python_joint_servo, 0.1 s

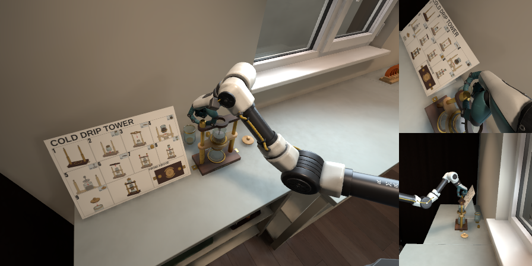R joints 67 19 74 6 -100 7, 647 -406 243, -2 -1 -100, 95 -31 -1, 8, tips 12 31 108, 24 63 109, 6 45 70, -10 42 62, -22 41 56. Torso joints 261. Base. Camera 535 64 662, 19 -70 -69, -96 -27 1
arm.servo_j([1.170, 0.326, 1.292, 0.103, -1.737, 0.120])
arm.gripper.move(0.008)
arm.move_thumb(0.012, 0.031, 0.108)
arm.move_index(0.024, 0.063, 0.109)
arm.move_middle(0.006, 0.045, 0.070)
arm.move_ring(-0.010, 0.042, 0.062)
arm.move_little(-0.022, 0.041, 0.056)
torso.move(0.261)
base.move(0.000, 0.000, 0.000)

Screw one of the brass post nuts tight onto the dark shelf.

arm.servo_j([1.172, 0.324, 1.283, 0.100, -1.733, 0.119])
arm.gripper.move(0.000)
arm.move_thumb(0.020, 0.037, 0.104)
arm.move_index(0.019, 0.055, 0.105)
arm.move_ring(-0.010, 0.042, 0.063)
arm.move_little(-0.021, 0.041, 0.055)
